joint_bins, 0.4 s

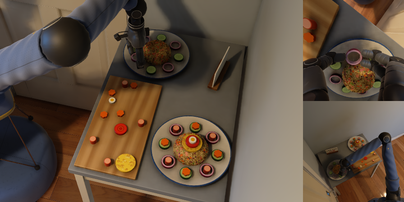R joints -25 137 29 118 -62 33 80, 643 -379 34, 1 2 -100, 35 94 2, 37, tips 0 -31 158, 15 28 159, -15 29 160. Torso joints 388. Base. Camera 54 -1270 1181, 36 48 -80, 81 -58 2

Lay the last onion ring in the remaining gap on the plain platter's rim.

124 127 127 130 131 123 130 38 128 128 128 128 128 128 128 128 128 128 128 128 128
